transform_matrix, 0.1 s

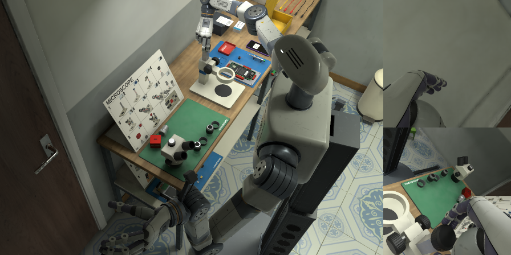R 463 -611 1067, 1 -1 -100, -12 99 -1, 46, tips 15 16 124, 23 77 126, 6 78 125, -10 40 66, -21 39 60. L 416 523 1480, 95 27 17, 32 -88 -35, 96, tips 15 12 123, 21 -106 124, 4 -106 125, -13 -107 122, -28 -104 102. Base. Camera 187 784 2241, 14 -59 -79, -96 -27 4
right matrix: -0.993 -0.118 0.014 0.463 -0.118 0.993 -0.006 -0.611 -0.013 -0.008 -1.000 1.067; gripper: 0.046; thumb: 0.015 0.016 0.124; index: 0.023 0.077 0.126; middle: 0.006 0.078 0.125; ring: -0.010 0.040 0.066; little: -0.021 0.039 0.060
left matrix: -0.060 0.316 0.947 0.416 -0.382 -0.884 0.271 0.523 0.922 -0.346 0.174 1.480; gripper: 0.096; thumb: 0.015 0.012 0.123; index: 0.021 -0.106 0.124; middle: 0.004 -0.106 0.125; ring: -0.013 -0.107 0.122; little: -0.028 -0.104 0.102
base: 0.000 0.000 0.000

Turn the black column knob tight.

right matrix: -0.801 -0.598 0.000 0.461 -0.598 0.801 -0.009 -0.610 0.006 -0.007 -1.000 1.066; thumb: 0.015 0.016 0.125; ring: -0.010 0.040 0.065; little: -0.021 0.040 0.060
left matrix: -0.061 0.315 0.947 0.416 -0.382 -0.884 0.270 0.523 0.922 -0.345 0.174 1.480
